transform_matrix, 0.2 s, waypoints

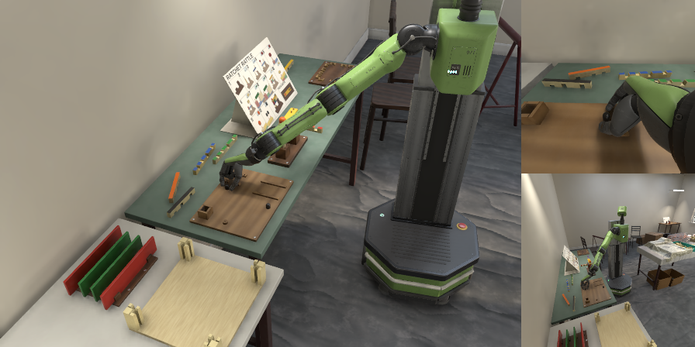R 477 -744 16, 49 -22 -84, -41 -91 0, 15, tips 15 26 124, 15 68 125, 6 44 74, -10 40 66. Base. Camera 1773 -216 1131, -76 -23 -61, -26 96 -5
matrix: 0.768 -0.413 0.489 0.477 -0.351 -0.911 -0.219 -0.744 0.535 -0.003 -0.845 0.016; gripper: 0.015; thumb: 0.015 0.026 0.124; index: 0.015 0.068 0.125; middle: 0.006 0.044 0.074; ring: -0.010 0.040 0.066
base: 0.000 0.000 0.000

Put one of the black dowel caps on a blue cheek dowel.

matrix: 0.768 -0.413 0.489 0.476 -0.351 -0.911 -0.218 -0.744 0.536 -0.004 -0.844 0.016; middle: 0.006 0.044 0.073
